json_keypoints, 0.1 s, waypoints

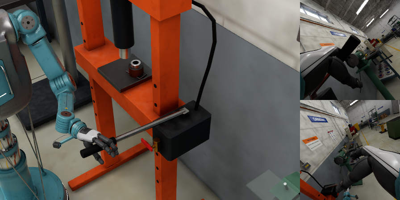R 407 -41 1464, 22 91 -36, 97 -24 1, 96, tips 15 -12 123, 21 106 124, 4 106 125. L 640 234 1023, 75 20 -63, -58 -24 -78, 85, tips 15 3 124, 21 -99 125, 4 -96 125. Camera 1538 -184 2135, -62 42 -66, 58 81 -3
{"right": {"points": [380.8, -149.7, 1506.9, 351.1, -27.2, 1463.6, 463.8, -54.5, 1464.4], "thumb": [15.0, -12.0, 123.1], "index": [21.2, 105.6, 124.3], "middle": [4.0, 106.3, 125.3]}, "left": {"points": [549.6, 209.8, 1098.0, 609.5, 221.5, 982.0, 670.7, 246.5, 1063.8], "thumb": [14.9, 2.7, 124.4], "index": [20.9, -98.6, 124.7], "middle": [3.9, -96.3, 125.5]}}

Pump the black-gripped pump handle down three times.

{"right": {"points": [383.3, -149.4, 1507.4, 353.5, -26.9, 1464.0, 466.3, -54.3, 1464.7]}, "left": {"points": [551.0, 207.2, 1015.0, 608.6, 236.0, 901.6, 670.1, 249.0, 982.1], "thumb": [15.0, 2.1, 124.4], "index": [20.7, -92.0, 126.4], "middle": [3.9, -96.5, 125.5]}}
